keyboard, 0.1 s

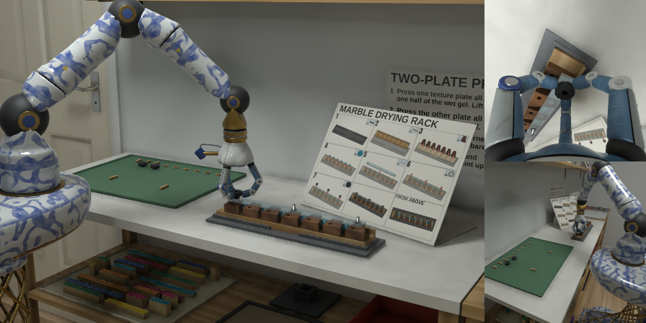R -22 537 1658, 0 100 0, 56 0 83, 26, tips 0 -21 131, 18 10 132, -19 12 132. Base. Camera 597, 0 26 97, 100 1 0

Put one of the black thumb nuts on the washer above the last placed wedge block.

> d1 e11 x3
